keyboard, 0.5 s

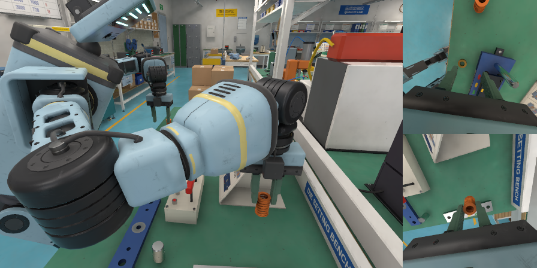R 132 303 344, 2 100 0, 99 -2 -12, 27. L -186 350 924, 1 100 -1, 99 -1 -12, 55. Base. Camera 449, 0 42 91, 100 0 0

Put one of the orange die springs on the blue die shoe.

R> a77 r29 w86 e1 x10 L> d6 f9 w111
